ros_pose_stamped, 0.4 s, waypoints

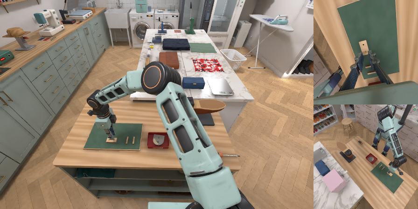R 456 405 74, 0 -1 -100, 100 -1 0, 20. Base. Camera 2 137 765, 72 1 -70, 2 -100 0
pose: {position: {x: 0.4557, y: 0.4055, z: 0.0743}, orientation: {x: 0.711, y: 0.704, z: -0.002, w: 0.003}}
gripper: {position: 0.0199}
base: {forward: 0.0000, left: 0.0000, turn_left: 0.000}

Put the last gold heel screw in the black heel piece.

pose: {position: {x: 0.4549, y: 0.4061, z: 0.0431}, orientation: {x: 0.710, y: 0.704, z: 0.000, w: 0.004}}
base: {forward: 0.0000, left: 0.0001, turn_left: 0.000}
